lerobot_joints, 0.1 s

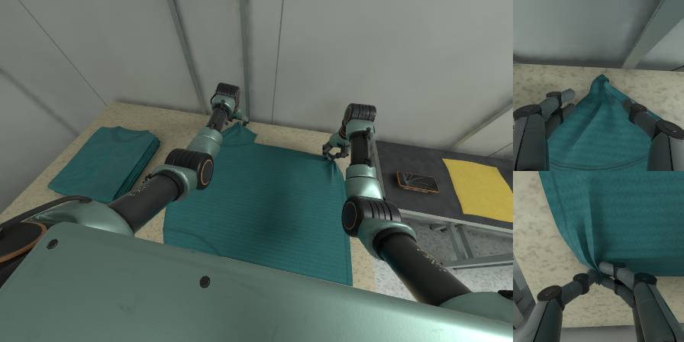R joints 41 -4 61 -3 -98 -88, 641 -205 34, 8 1 -100, 0 100 1, 1, tips 0 -9 143, 12 9 145, -12 10 145. L joints 49 -2 46 -7 -71 92, 747 244 45, 40 9 -91, 2 -100 -9, 67, tips 0 43 145, 12 -41 147, -12 -41 147. Torso joints 700. Base. Head 12 57. Camera 124 14 647, 53 11 -84, 20 -98 0
{"right_j1.pos": 41.3, "right_j2.pos": -3.6, "right_j3.pos": 61.4, "right_j4.pos": -2.5, "right_j5.pos": -97.9, "right_j6.pos": -88.1, "right_grip.pos": 1, "right_thumb_x.pos": 0.0, "right_thumb_y.pos": -8.9, "right_thumb_z.pos": 142.8, "right_index_x.pos": 11.5, "right_index_y.pos": 8.8, "right_index_z.pos": 144.6, "right_middle_x.pos": -11.5, "right_middle_y.pos": 10.2, "right_middle_z.pos": 144.7, "left_j1.pos": 49.2, "left_j2.pos": -1.5, "left_j3.pos": 45.9, "left_j4.pos": -7.0, "left_j5.pos": -71.3, "left_j6.pos": 91.8, "left_grip.pos": 53, "left_thumb_x.pos": 0.0, "left_thumb_y.pos": 42.7, "left_thumb_z.pos": 145.3, "left_index_x.pos": 11.5, "left_index_y.pos": -41.3, "left_index_z.pos": 146.9, "left_middle_x.pos": -11.5, "left_middle_y.pos": -40.8, "left_middle_z.pos": 146.7, "t1.pos": 699.9, "forward.pos": 0.0, "left.pos": 0.0, "turn_left.pos": 0.0, "pan.pos": 11.6, "tilt.pos": 57.3}

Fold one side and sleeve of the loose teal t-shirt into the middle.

{"right_j1.pos": 41.3, "right_j2.pos": -3.6, "right_j3.pos": 61.4, "right_j4.pos": -2.5, "right_j5.pos": -97.9, "right_j6.pos": -88.1, "right_grip.pos": 0, "right_thumb_x.pos": 0.0, "right_thumb_y.pos": 13.9, "right_thumb_z.pos": 129.6, "right_index_x.pos": 11.5, "right_index_y.pos": -9.2, "right_index_z.pos": 135.5, "right_middle_x.pos": -11.5, "right_middle_y.pos": -8.8, "right_middle_z.pos": 135.5, "left_j1.pos": 50.8, "left_j2.pos": -1.3, "left_j3.pos": 43.3, "left_j4.pos": -5.9, "left_j5.pos": -72.1, "left_j6.pos": 91.7, "left_grip.pos": 52, "left_thumb_x.pos": 0.0, "left_thumb_y.pos": 41.7, "left_thumb_z.pos": 145.2, "left_index_x.pos": 11.5, "left_index_y.pos": -40.4, "left_index_z.pos": 146.3, "left_middle_x.pos": -11.5, "left_middle_y.pos": -40.7, "left_middle_z.pos": 146.4, "t1.pos": 699.9, "forward.pos": 0.1, "left.pos": 0.0, "turn_left.pos": 0.0, "pan.pos": 11.6, "tilt.pos": 57.3}
